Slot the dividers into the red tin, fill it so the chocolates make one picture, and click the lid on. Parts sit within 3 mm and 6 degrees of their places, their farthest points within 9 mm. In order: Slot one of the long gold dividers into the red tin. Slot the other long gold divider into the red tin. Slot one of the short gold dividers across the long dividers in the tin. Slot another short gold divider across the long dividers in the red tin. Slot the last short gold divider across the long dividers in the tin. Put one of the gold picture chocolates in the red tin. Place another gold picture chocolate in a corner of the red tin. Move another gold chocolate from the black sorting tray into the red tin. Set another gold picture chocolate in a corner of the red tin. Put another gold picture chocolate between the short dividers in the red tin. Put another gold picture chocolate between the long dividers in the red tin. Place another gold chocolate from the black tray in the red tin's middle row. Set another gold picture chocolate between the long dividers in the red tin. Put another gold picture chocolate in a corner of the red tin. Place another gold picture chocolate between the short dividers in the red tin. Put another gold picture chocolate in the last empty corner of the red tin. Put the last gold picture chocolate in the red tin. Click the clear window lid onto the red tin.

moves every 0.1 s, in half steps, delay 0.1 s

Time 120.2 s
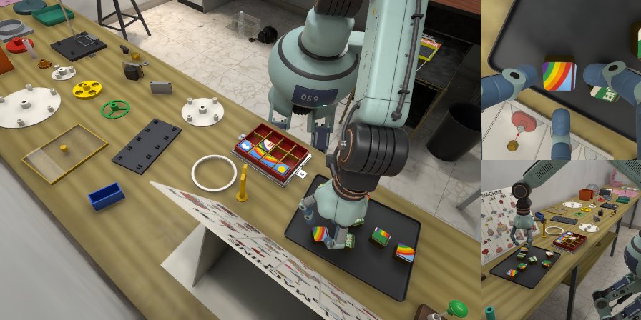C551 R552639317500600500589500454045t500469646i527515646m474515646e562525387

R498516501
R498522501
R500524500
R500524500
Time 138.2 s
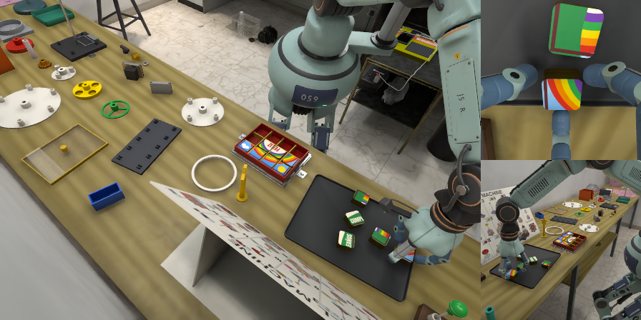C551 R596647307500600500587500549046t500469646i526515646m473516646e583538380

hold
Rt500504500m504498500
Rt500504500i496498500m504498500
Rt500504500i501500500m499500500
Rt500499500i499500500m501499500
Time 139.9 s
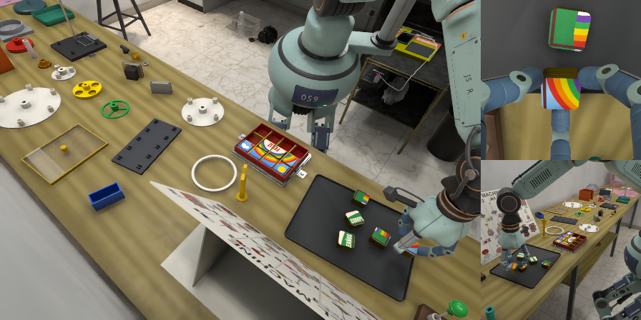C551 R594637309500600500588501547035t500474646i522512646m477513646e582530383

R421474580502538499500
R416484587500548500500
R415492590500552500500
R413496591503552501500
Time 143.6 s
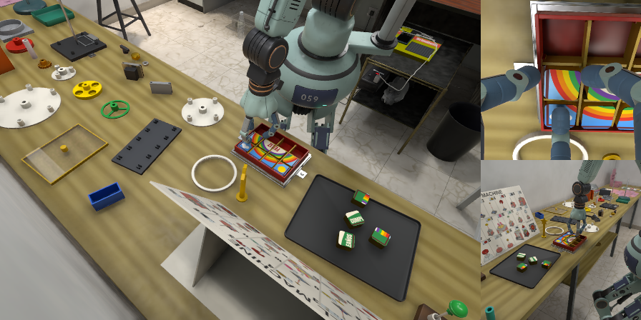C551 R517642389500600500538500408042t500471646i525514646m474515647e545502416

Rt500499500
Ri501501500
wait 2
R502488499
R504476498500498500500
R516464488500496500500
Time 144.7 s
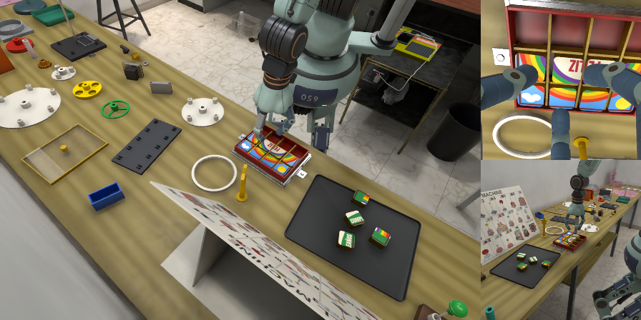C551 R527633382499600500545500411045t500469646i527515646m473515647e553497420

R591490432499478498500
R591496432499478498500
R593500431499478498500
R595502430499478498500
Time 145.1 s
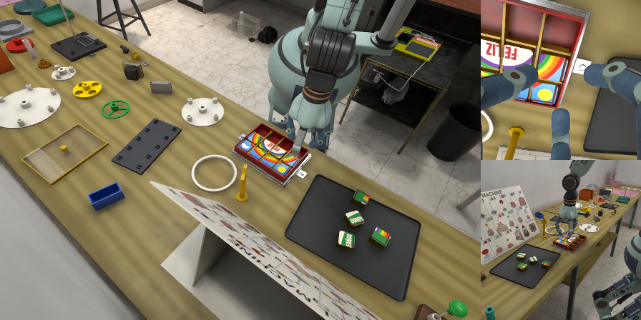C551 R547631367499600500558500419045t500469646i527515646m473515647e561497417

R595502430499478498500
R592504433499478498500
R590506434499478498500
R583512438499478498500
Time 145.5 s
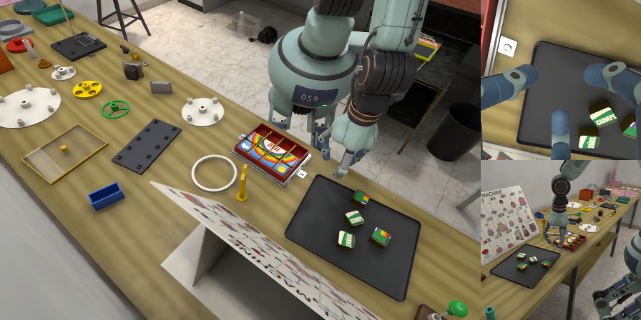C551 R567631352499600500571500430045t500469646i527515646m473515647e569501410

R572516447499480498500
R552524461499480498500
R533530475500482500500
R516528488500486500500
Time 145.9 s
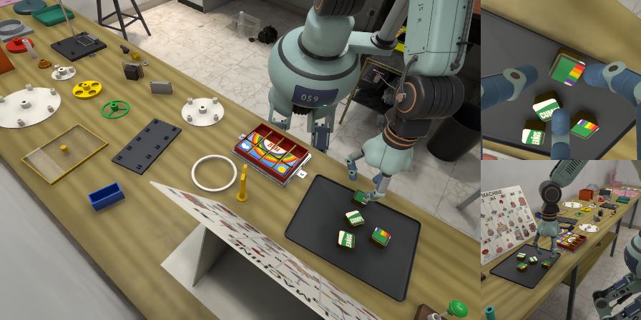C551 R581635342500600500581500442045t500469646i527515646m473515647e575507401

R505522497499492498500
R500510500
hold
hold
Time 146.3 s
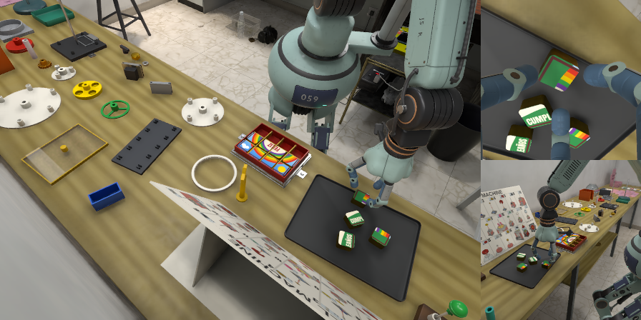C551 R583639341500600500584500446045t500469646i527515646m473515647e576511398

hold
R500504500
R500510500
R500518500
R500522500
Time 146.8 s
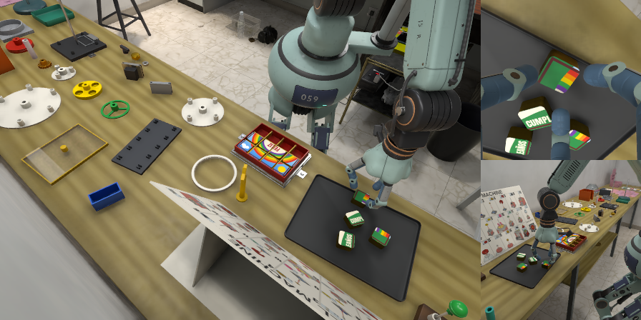C551 R583641341500600500584500446045t500469646i527515646m473515647e576511398

R500524500
R500522500
R500518500
R500512500
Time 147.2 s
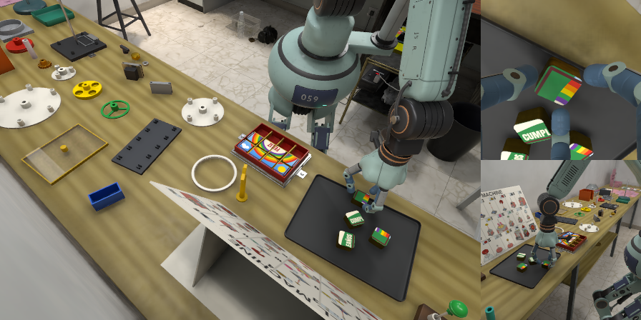C551 R583646341500600500584500446045t500469646i527515646m473515647e576514395

hold
hold
R500500500t500504500i496498500m504498500
hold
Ri496498500m504498500
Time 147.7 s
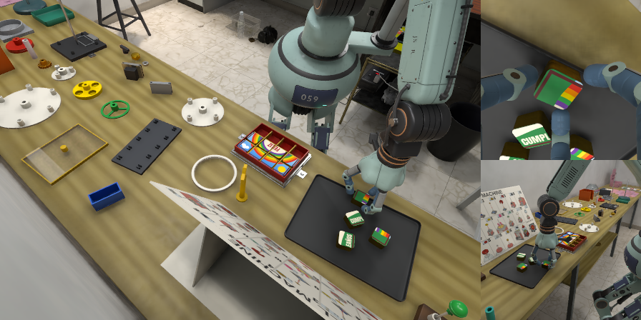C551 R583647341500600500584500446044t500470646i526515646m474515647e576515394

Rt500504500i496497500m504497500
Rt500504500i496497500m501500500
Rt500501500i497498499m503498499
Rt500504498i493496497m508496497
Rt500505498i492495496m510494496
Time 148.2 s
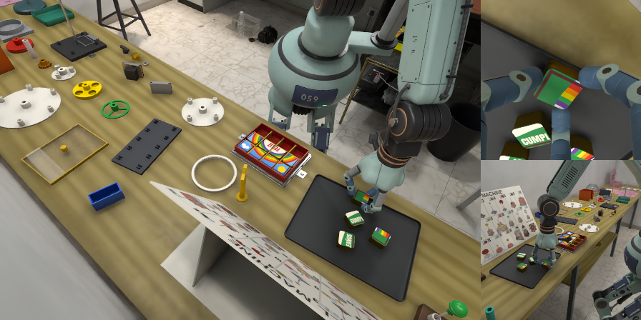C551 R583647341500600500584500446037t500474647i522513647m477513647e576515394

Rt500505498i494497497m507496497
hold
Ri493497497
Rm507496497
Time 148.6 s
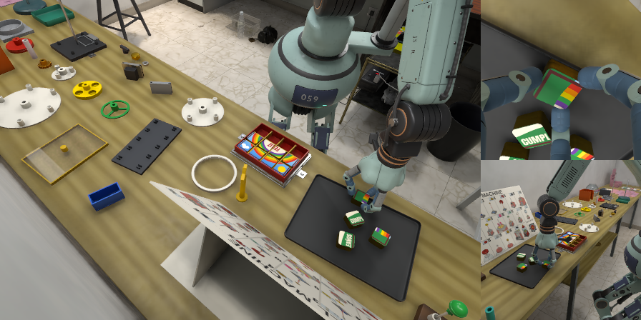C551 R583647341500600500584500446036t500474646i522513646m478513646e576515394

hold
R500498500t500505498
R500490500m508496497
R498478501
R497458504
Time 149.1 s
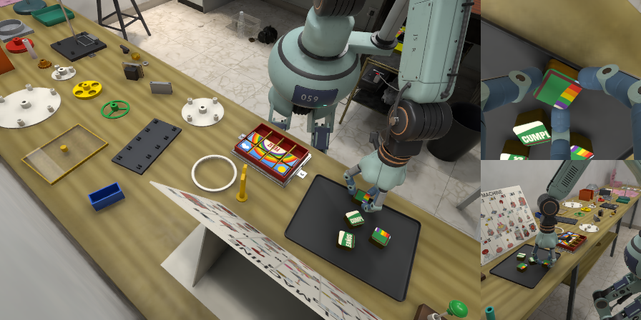C551 R583645341500600500584500446035t500474646i522513646m478513646e576514395

R491444509500506500500
R475446526500526500500
R456456543500546500500
R446470553500562500500
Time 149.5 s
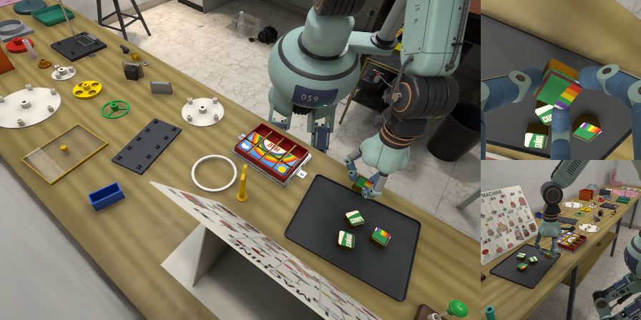C551 R579634345500600499576499435035t500474646i522513646m478513646e575507402

R442482559503570501500
R438492561503572501500
R437498562500572500500
R437500562500574500500
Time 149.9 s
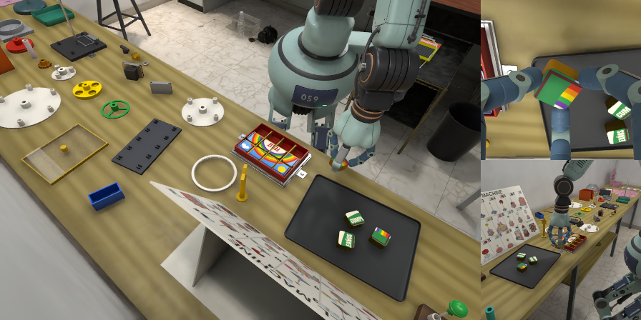C551 R565631357500600500534499406035t500474646i522513646m478513646e569500411

R437502562501574502500
R440506560503574501500
R446512555502572499500
R456520543500572500500
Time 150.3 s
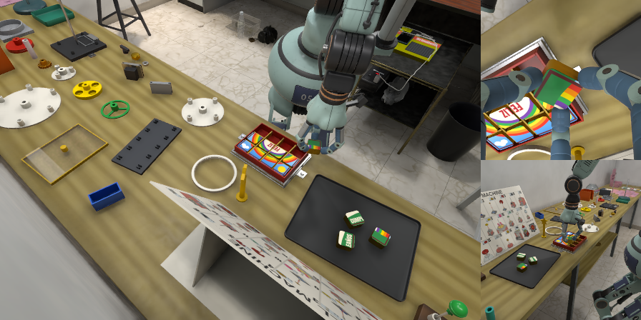C551 R552632371500600500478500402035t500474646i522513646m478513646e565496417

R471524527501566502500
R486524513501548502500
R495520504501528502500
R500510500500514500500
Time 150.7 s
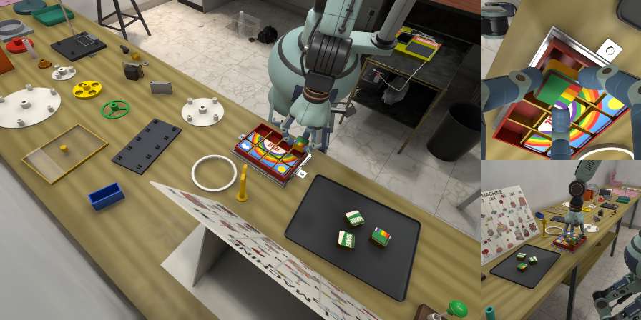C551 R547637376500600500439500420035t500474646i522513646m478513646e561497416

hold
R500500500
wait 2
R500502500
R502506499
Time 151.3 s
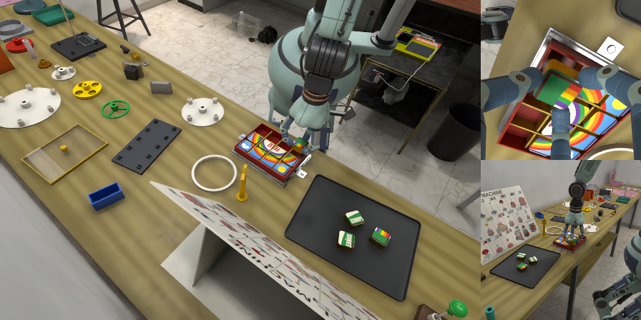C551 R547638376500600500437500423035t500474646i522513646m478513646e561498415

R502510499
R502512499500498500500
R500514500
R500514500
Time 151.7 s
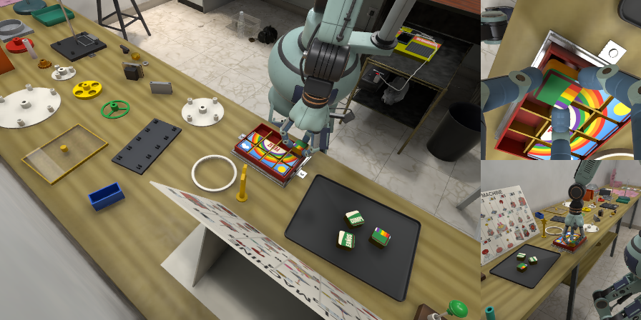C551 R547640376500600500437500422035t500474646i522513646m478513646e560499414

R500512500
R500508500t500504499i495497499m506496498
Rt500501499i498499499m502499499
Rt500499500i501501500m499501500
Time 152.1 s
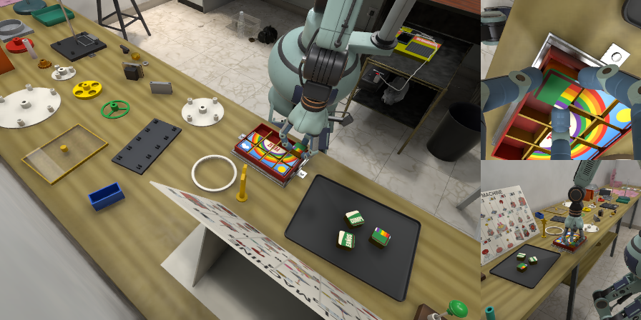C551 R547642376500600500437500422036t500474646i522513646m478513646e560501411

Rt500497500i503502500m497502500
Rt500497500
hold
Ri502501500m498501500
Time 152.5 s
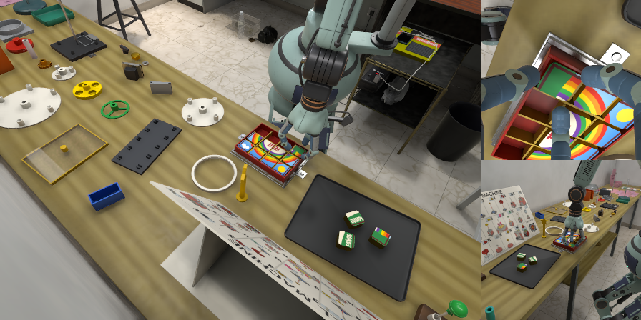C551 R547642376500600500437500422042t500471646i525514646m475514646e560501411

hold
Rt500499500
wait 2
R500486500
R502472495500498500500
R508460474500488500500
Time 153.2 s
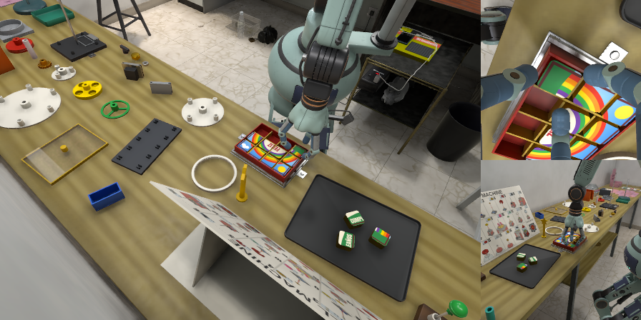C551 R547640376500600500437500422045t500469646i526515646m474515647e560500412

R515458448500474500500
R526464416500456500500
R533476393502444499500
R537488382500438500500
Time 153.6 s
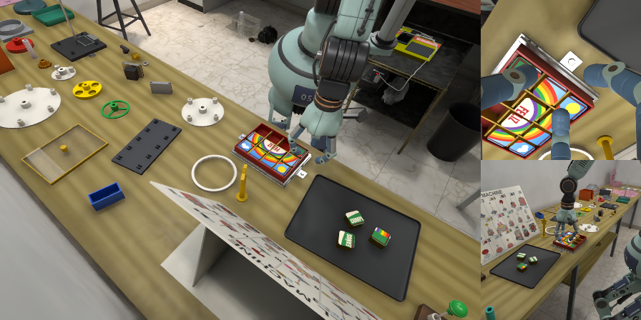C551 R551632362500600500459500409045t500469646i526515646m474515647e563499414

R537494378500434500500
R537500378500434500500
R537504380497436499500
R536510387497436499500
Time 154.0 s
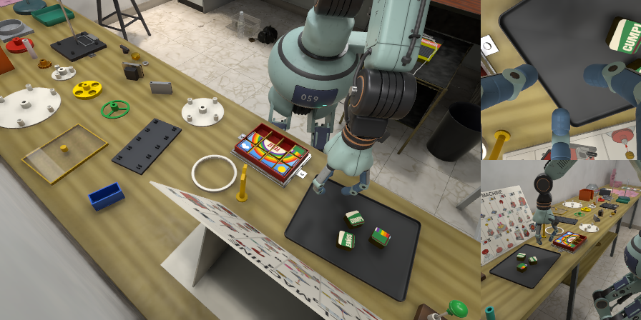C551 R559631335500600501507501400045t500469646i526515646m474515647e566508401

R533514398497434499500
R523524420497434499500
R514532447497440499500
R507530472498456501500
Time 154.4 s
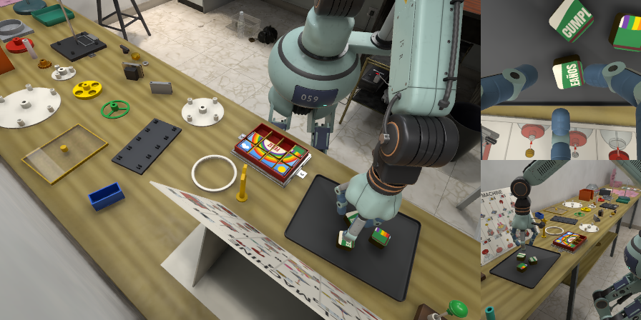C551 R566635316500600500553500415045t500469646i526515646m474515647e568522389

R503522492498474501500
R500512500499488498500
R500504500499496498500
hold
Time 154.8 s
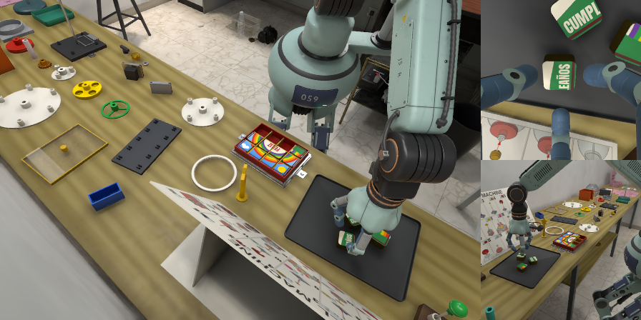C551 R566639314500600500567500426045t500469646i526515646m474515647e569527385

hold
R499504503
R497510504
R499516503
R499522503
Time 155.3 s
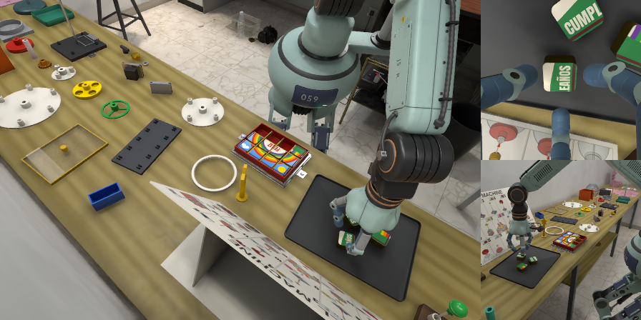C551 R566640314500600500567500426045t500469646i526515646m474515647e569527385

R501524502
R500524500
R500518500
R500512500
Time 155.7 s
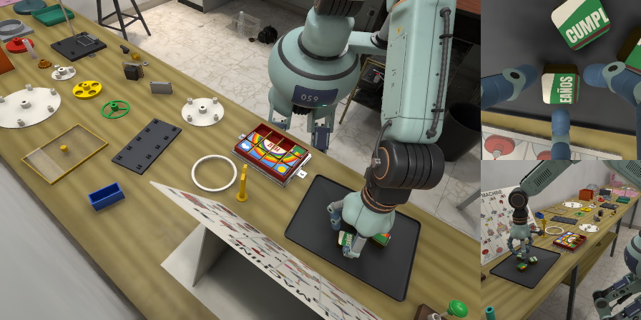C551 R566645314500600500567500426045t500469646i526515646m474515647e569529384

R500506500
hold
Rt500504500i496498500m504498500
hold
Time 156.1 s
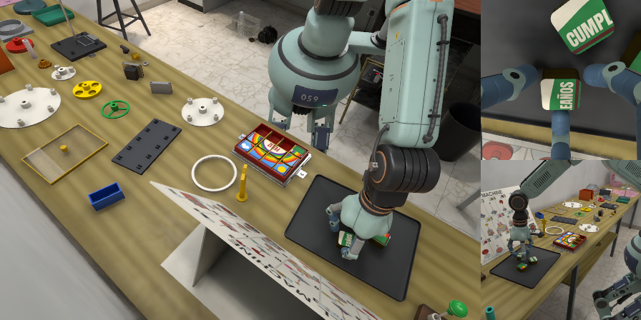C551 R566647314500600500567500426045t500469646i526515646m474515647e568530383

Ri496498500m504498500
Rt500504500i496498500m504498500
Ri499499500m501500500
Rt500501500i498499499m503498499
Rt500503498i493496497m507496497
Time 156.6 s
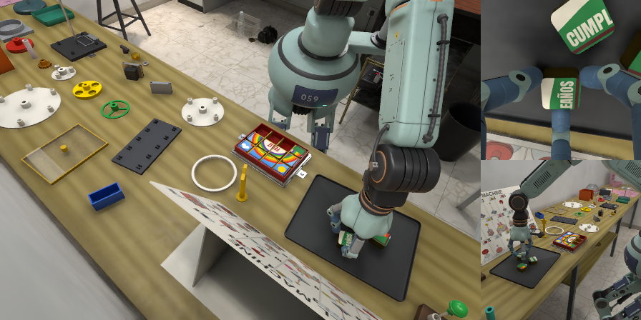C551 R566647314500600500567500426037t500474647i523513647m477514647e568530383

Rt500505498i491495496m509494496
hold
Rm508496497
hold
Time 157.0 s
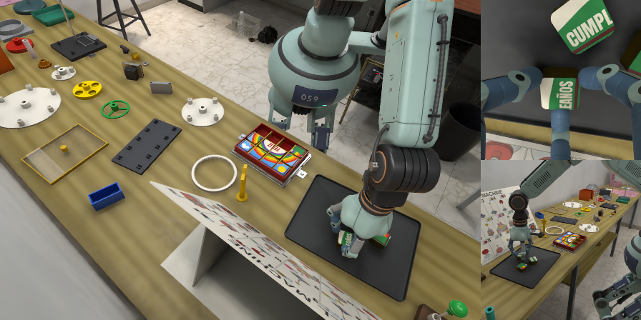C551 R566647314500600500567500426035t500474646i522513646m478512646e568530383

hold
R500486500
R498472501
R495456509500498500500
R490444520500494500500
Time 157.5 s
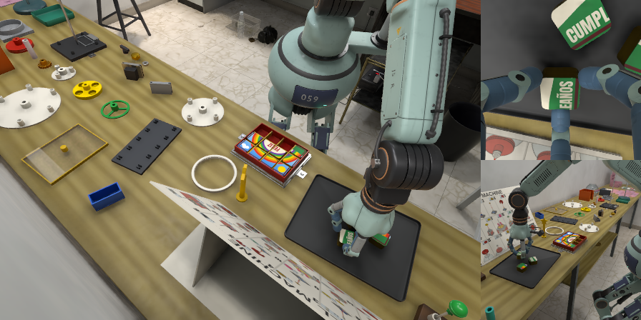C551 R566644314500600500567500426035t500474646i522513646m478513646e568529384

R477446549501484502500
R465458579501472502500
R457472599500464500500
R450482608500458500500
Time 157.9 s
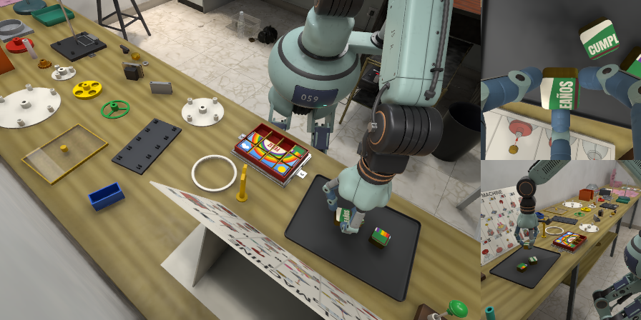C551 R561633324500600500576500435035t500474646i522513646m478513646e567516393

R447492612502454499500
R447498612503454501500
R447500612503454501500
R449500611503456501500
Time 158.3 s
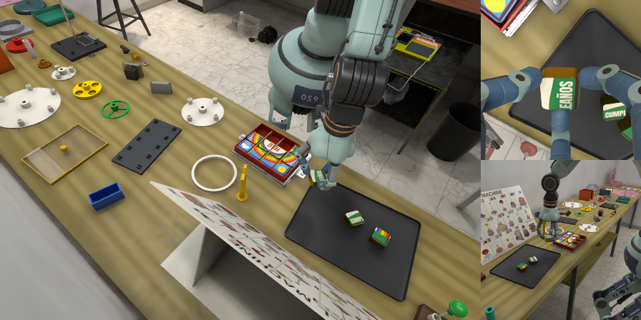C551 R550631348500600499593500463035t500474646i522513646m478513646e562504407

R448502614501456502500
R449504611501454502500
R452506603503454501500
R458510589503454501500i493496498m507496497
